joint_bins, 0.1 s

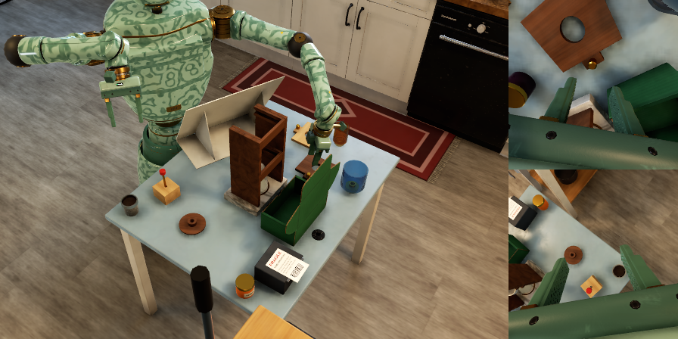R joints 141 47 -104 112 -121 102 -140, 528 -220 451, 53 -7 -84, -14 -99 0, 67. L joints 100 47 -114 61 135 -82 108, 582 398 119, -3 -14 -99, 97 -23 0, 44. Torso joints 269. Base. Camera 1701 -325 1402, -64 28 -72, 39 92 1

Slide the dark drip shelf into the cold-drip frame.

128 128 128 128 128 128 128 156 124 126 128 124 128 132 124 102 128 128 128 128
